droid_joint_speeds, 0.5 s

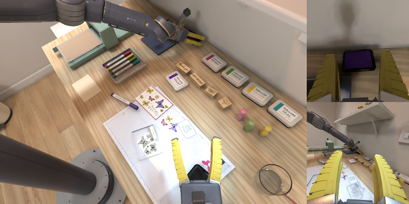R joints 23 29 -13 73 152 -80 111, 647 -228 183, 34 93 14, 94 -34 1, 82. L joints 65 16 -96 34 36 -41 -85, 902 323 18, 73 28 -62, 36 -93 0, 110. Camera 553 -367 671, 5 52 -85, 94 -33 -14

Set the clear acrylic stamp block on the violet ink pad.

[0.00, 0.00, 0.00, 0.00, 0.00, 0.00, 0.00, 0.26, 0.11, 0.28, 0.05, 0.79, 0.07, -0.60, 0.31, 0.00]
